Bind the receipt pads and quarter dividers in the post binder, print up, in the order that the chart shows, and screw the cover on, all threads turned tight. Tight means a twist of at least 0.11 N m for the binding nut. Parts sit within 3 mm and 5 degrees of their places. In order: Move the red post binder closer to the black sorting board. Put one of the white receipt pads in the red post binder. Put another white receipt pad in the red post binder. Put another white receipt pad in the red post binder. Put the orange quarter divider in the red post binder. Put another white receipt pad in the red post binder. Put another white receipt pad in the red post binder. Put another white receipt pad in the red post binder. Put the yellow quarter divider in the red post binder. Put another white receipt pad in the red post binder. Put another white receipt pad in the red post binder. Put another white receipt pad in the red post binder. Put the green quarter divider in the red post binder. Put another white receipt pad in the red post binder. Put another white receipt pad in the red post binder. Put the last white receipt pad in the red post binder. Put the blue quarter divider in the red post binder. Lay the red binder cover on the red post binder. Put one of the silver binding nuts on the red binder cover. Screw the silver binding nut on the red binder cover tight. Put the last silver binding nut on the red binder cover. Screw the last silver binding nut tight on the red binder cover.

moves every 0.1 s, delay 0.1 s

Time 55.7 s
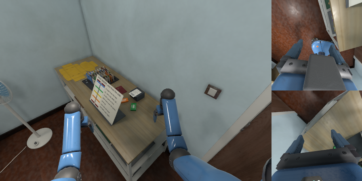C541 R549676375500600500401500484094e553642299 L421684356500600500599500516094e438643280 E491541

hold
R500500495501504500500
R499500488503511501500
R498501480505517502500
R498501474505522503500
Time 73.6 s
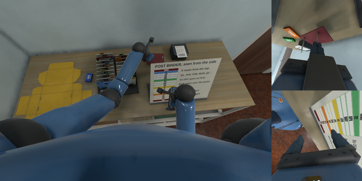C566 R554672312498598521516480597094e560647226 L533677394541582541430499571005e475630298 E500566

L474470484
L467473477500502499500
L461477470
L460483465500502500500
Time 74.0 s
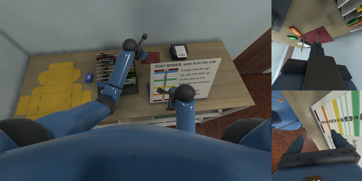C566 R554672312498598521516480597094e560647226 L520664385542582540432499573005e468636291 E500566

L462489462499503500500
L463494459499503500500
L465496457500503500500
L468498456500503500500
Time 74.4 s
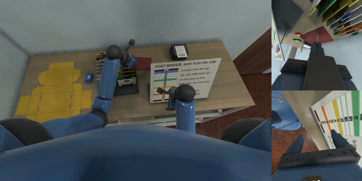C566 R554672312498598521516480597094e560647226 L503659368543582538434500575005e459644278 E500566

L472499454499503500500
L480501450499503500500
L489503447500503500500
L496505446500503500500
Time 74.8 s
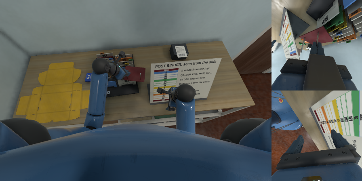C566 R554672312498598521516480597094e560647226 L492659347545582536437500578005e453648260 E500566

L499507446
L502515448499502500500
L504524451500503499500
L504530459500502499500
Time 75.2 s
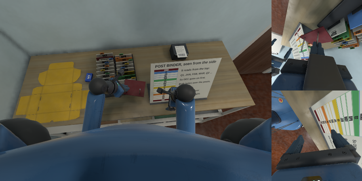C566 R554672312498598521516480597094e560647226 L492664325546582534440500580005e448648237 E500566

L504533468
L503532477500501500500
L502529484
L501523491
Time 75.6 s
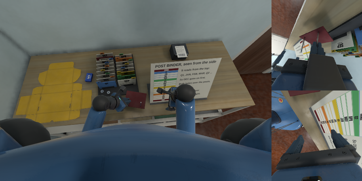C566 R554672312498598521516480597094e560647227 L494678312547582534442500581005e441644219 E500566

L500515495
L500507497
hold
hold
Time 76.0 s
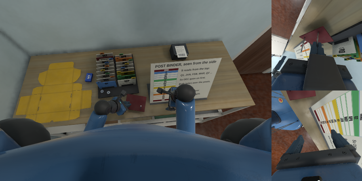C566 R554672312498598521516480597094e560647226 L494684309547582534442500581005e438642215 E500566

hold
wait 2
L500505501
L500512501500500499500
L500518500
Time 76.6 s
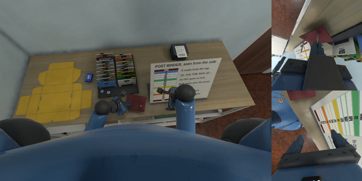C566 R554672312498598521516480597094e560647226 L494686310547582534442500581005e438642215 E500566

L500519500
L500516500
L500512500
L500508500
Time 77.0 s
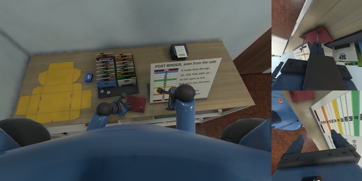C566 R554672312498598521516480597094e560647226 L494693310547582534442500581005e439642215 E500566

L500504500500500500525
L500502500
hold
hold
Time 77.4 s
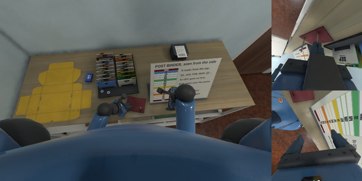C566 R554672312498598521516480597094e560647226 L494695310547582534442500581008e439642215 E500566

hold
hold
L500498500
R497500500 L500492499
